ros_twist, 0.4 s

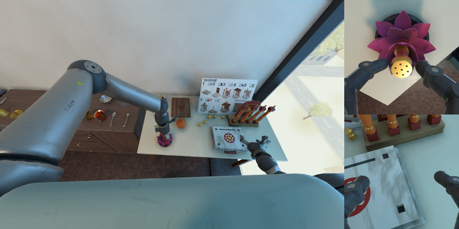R 402 -530 114, 77 -28 -57, -34 -94 1, 83, tips 0 -51 145, 23 102 129, 0 50 147, -23 102 129. L 458 39 107, 1 0 -100, -86 -51 -1, 35, tips 0 27 144, 23 -91 138, 0 -25 146, -23 -85 142. Base. Camera 125 -5 839, 56 -2 -83, -3 -100 0

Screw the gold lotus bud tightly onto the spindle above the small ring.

right_twist: {linear: {x: 0.000, y: 0.000, z: 0.000}, angular: {x: 0.00, y: 0.00, z: 0.00}}
right_gripper: {position: 0.084}
right_thumb: {thumb_x: 0.000, thumb_y: 0.000, thumb_z: 0.000}
right_index: {index_x: 0.000, index_y: 0.000, index_z: 0.000}
right_middle: {middle_x: 0.000, middle_y: 0.000, middle_z: 0.000}
right_ring: {ring_x: 0.000, ring_y: 0.000, ring_z: 0.000}
left_twist: {linear: {x: 0.000, y: 0.000, z: 0.006}, angular: {x: 0.00, y: 0.00, z: 0.09}}
left_gripper: {position: 0.036}
left_thumb: {thumb_x: 0.000, thumb_y: 0.000, thumb_z: 0.000}
left_index: {index_x: 0.000, index_y: -0.008, index_z: -0.008}
left_middle: {middle_x: 0.000, middle_y: -0.003, middle_z: 0.000}
left_ring: {ring_x: 0.000, ring_y: -0.021, ring_z: -0.016}
cmd_vel: {linear: {x: 0.000, y: 0.000}, angular: {z: 0.000}}
